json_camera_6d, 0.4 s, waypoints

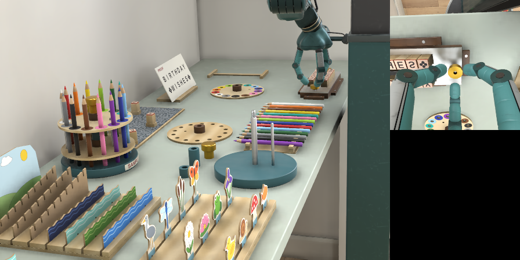R 342 -143 1862, 6 95 31, -78 24 -58, 31, tips 0 -24 152, 21 12 152, -21 12 153. Base. Camera 515, -6 -95 -31
{"arm": {"position": [0.342, -0.143, 1.862], "rotation": [0.622, 0.206, -0.755, -0.780, 0.240, -0.577], "gripper": 0.031, "thumb": [0.000, -0.024, 0.152], "index": [0.021, 0.012, 0.152], "middle": [-0.021, 0.012, 0.153]}, "base": [0.000, 0.000, 0.000]}

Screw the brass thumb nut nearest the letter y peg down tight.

{"arm": {"position": [0.342, -0.147, 1.861], "rotation": [0.622, 0.207, -0.755, -0.781, 0.240, -0.577], "gripper": 0.031, "thumb": [0.000, -0.024, 0.152], "index": [0.021, 0.012, 0.152], "middle": [-0.022, 0.012, 0.152]}, "base": [0.000, 0.000, 0.000]}
